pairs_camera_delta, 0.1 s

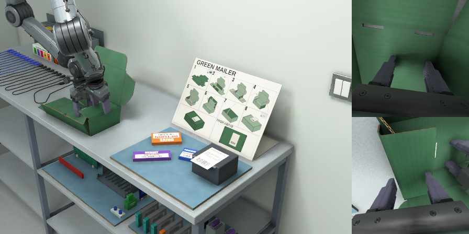R -311 -45 1702, 4 68 74, -76 -46 46, 60. L -413 -25 1840, 0 89 46, 70 -33 63, 58. Base. Camera 1701, 1 -89 -47

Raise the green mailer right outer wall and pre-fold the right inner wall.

R: position x=+30 y=-3 z=-36 rotation rx=-2.6 ry=+2.9 rz=-2.3 grip=-15 | L: position x=-3 y=+8 z=+3 rotation rx=+0.0 ry=+0.2 rz=+0.0 grip=+1 | base forward=+0 left=+0 turn_left=+0.0
